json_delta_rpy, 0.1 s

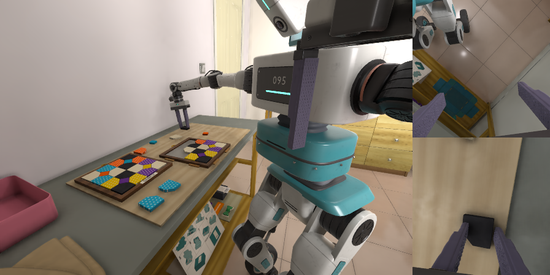R 223 -758 829, -11 13 -99, 62 -77 -17, 45. L 321 301 1081, 0 0 -100, 0 100 0, 128. Base. Camera 534 411 1180, -35 -87 -34, -92 38 -4

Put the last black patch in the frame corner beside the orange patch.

{"right": {"grip": 0.10}}
